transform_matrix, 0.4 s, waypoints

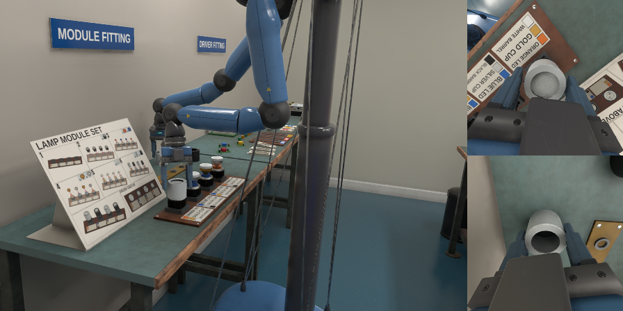R 581 -212 841, 0 0 -100, -97 -23 0, 58. L 275 279 894, -15 21 -97, 80 60 0, 69. Base. Camera -236 1381 1314, 28 -93 -25, -95 -30 4
right matrix: 0.228 -0.974 -0.005 0.581 -0.974 -0.228 0.000 -0.212 -0.001 0.005 -1.000 0.841; gripper: 0.058
left matrix: -0.579 0.801 -0.151 0.275 0.774 0.598 0.206 0.279 0.255 0.003 -0.967 0.894; gripper: 0.069
base: 0.000 0.000 0.000

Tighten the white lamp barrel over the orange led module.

right matrix: 0.621 -0.784 -0.004 0.577 -0.784 -0.621 -0.001 -0.209 -0.002 0.003 -1.000 0.892; gripper: 0.047
left matrix: -0.612 0.791 -0.001 0.275 0.791 0.612 0.012 0.279 0.010 0.007 -1.000 0.894
